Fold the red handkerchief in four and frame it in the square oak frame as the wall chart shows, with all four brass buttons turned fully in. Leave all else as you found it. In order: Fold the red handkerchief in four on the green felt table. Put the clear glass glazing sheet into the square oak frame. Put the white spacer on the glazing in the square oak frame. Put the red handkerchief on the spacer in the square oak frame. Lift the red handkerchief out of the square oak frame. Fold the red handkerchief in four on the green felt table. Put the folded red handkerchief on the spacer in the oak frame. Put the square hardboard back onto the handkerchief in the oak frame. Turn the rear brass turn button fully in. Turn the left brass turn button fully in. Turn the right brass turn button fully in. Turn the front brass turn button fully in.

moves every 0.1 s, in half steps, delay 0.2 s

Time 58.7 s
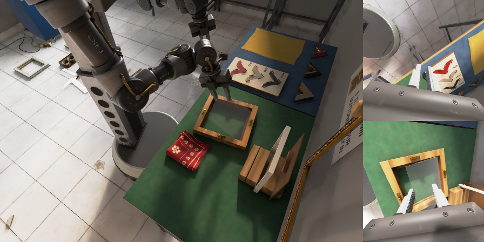C554 R535661392535593485584462462045e454610359 L524650471524597505595476520016e455611519

R481548508506500511500
R485546506505500509500
R489540504505500509500
R493532504504500507500
R495522503
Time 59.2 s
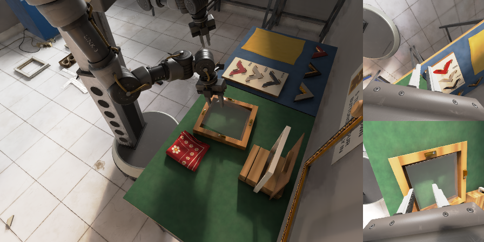C554 R530673394525596489588472461045e448612370 L524650471524597505595476520016e455611519

R495510503
R495502503
R492500502
R490500503
R491482505
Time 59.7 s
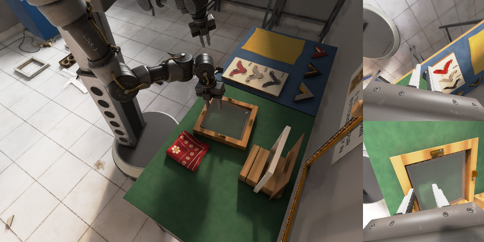C554 R529676394524597490588474460044e446612372 L524650471524597505595476520016e455611519

R493450504
R496442502
R497468499
hold
R500500500
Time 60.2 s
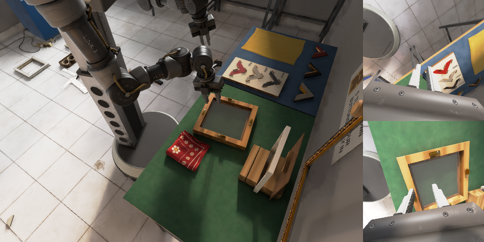C554 R527668395524597490588474460044e448612366 L524650471524597505595476520016e455611519

hold
R504494495
R519476469498502505500
R537454439496506509497
R548440421495508512500
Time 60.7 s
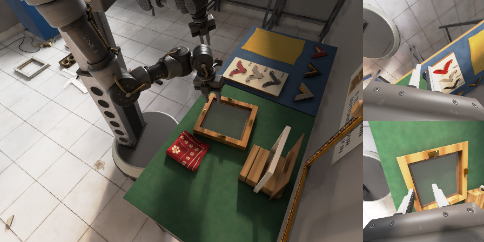C554 R528666393523597489588475460044e449612365 L524650471524597505595476520016e455611519

R550438420496506514500
R551438422498506513500
R550436420495506512500
R548438421495508512500
R547438420496508514497
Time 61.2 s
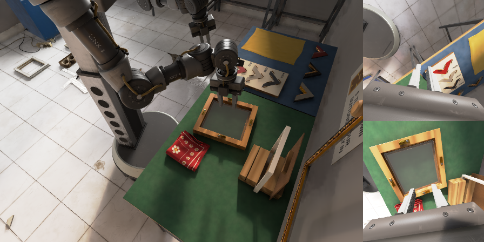C554 R541651373512598485588483456041e464606358 L524650471524597505595476520016e455611519

R550440420498508513500
R553442421499506510500
R554452420502506508500
R557462421506504506500
R561478419511504503500
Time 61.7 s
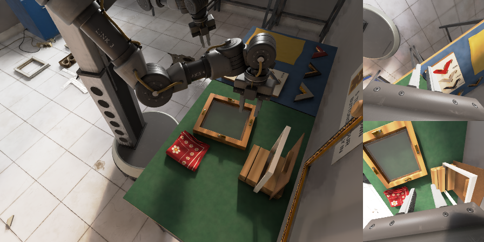C554 R554636353501599484586491451038e480597353 L524650471524597505595476520016e455611519

R565488419516504500500
R568498420520504498500
R565502426519502497500
R542504452512500498500
R517502481
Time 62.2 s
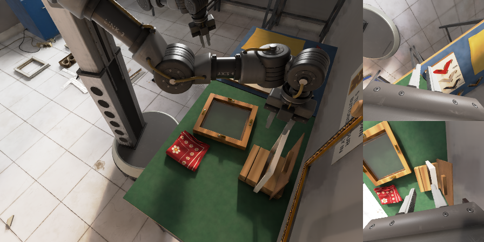C554 R570633333499600498585500447038e497582354 L524650471524597505595476520016e455611519

hold
hold
R498500501499502498500
hold
hold
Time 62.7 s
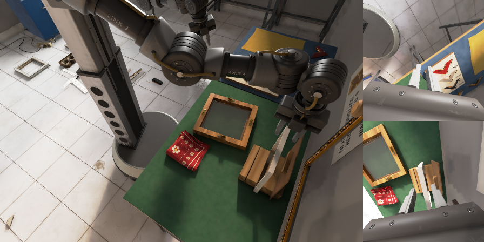C554 R572633330500600500585500447038e500579353 L524650471524597505595476520016e455611519

R502512499
R503526501
R504532503
R504530503
R501520502
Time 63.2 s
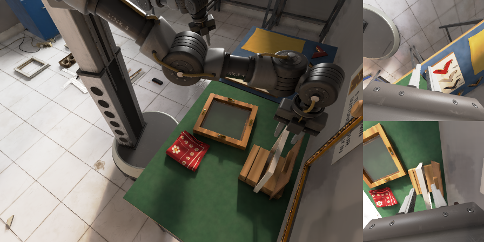C554 R573638331500600500585500447038e500578354 L524650471524597505595476520016e455611519

hold
hold
R500500500500500500462
hold
hold
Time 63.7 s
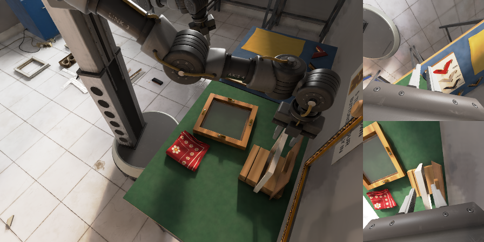C554 R573640331500600500585500447038e501578354 L524650471524597505595476520016e455611519

hold
hold
hold
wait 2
R500478500
R500458500
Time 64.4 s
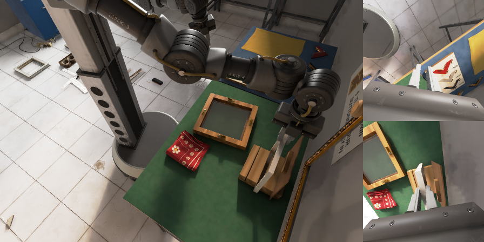C554 R573640331500600500585500447013e501578354 L524650471524597505595476520016e455611519

R499446498
R496450502499500498500
R484464513494500494500
R470478532491498487500
R465492558487496489500
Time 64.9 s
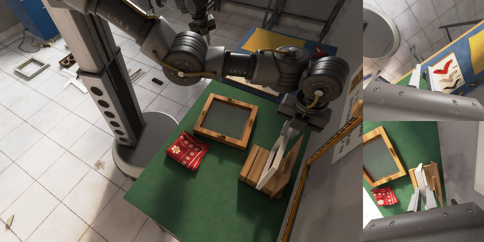C554 R573630331501600500585499447013e498581353 L524650471524597505595476520016e455611519

R469502576485494492500
R472508583485492497500
R475510584486492499500
R475508584486492496500
R474508582486492496500e472522506
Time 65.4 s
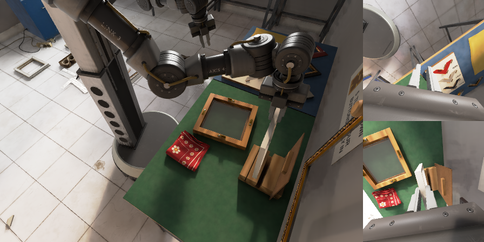C554 R565629347509599487587486452013e486592354 L524650471524597505595476520016e455611519

R470510583489494492500e472522504
R469510581490494490500e475518500
R467510577492494486500
R467510577495494482500
R462510573497496479500
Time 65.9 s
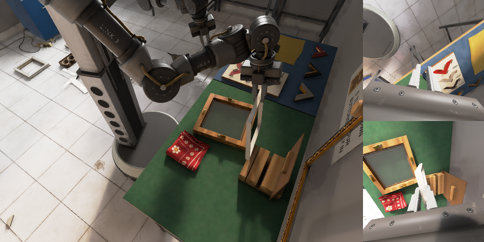C554 R558631368517596477588475459013e479597354 L524650471524597505595476520016e455611519

R460510572501496477500
R458512569500496475500
R460514565501496477500
R468526549498496480500
R480534534498498488500
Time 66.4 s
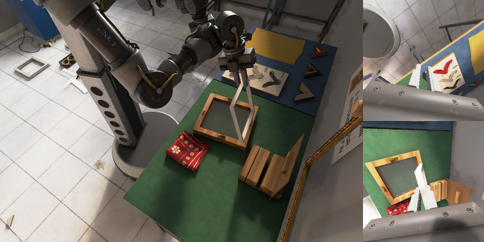C554 R548634387536590476582457463013e475599348 L524650471524597505595476520016e455611519

R492526515499500494500
hold
hold
R500498500
hold
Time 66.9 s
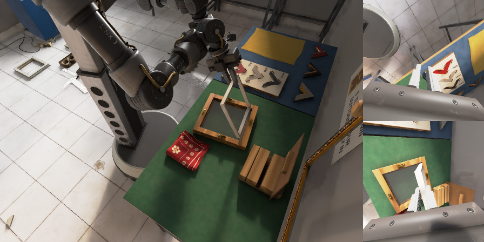C554 R544640393544587476579450464013e475598346 L524650471524597505595476520016e455611519

R502504499
R504516498
R505518497
R504510500
R502502504
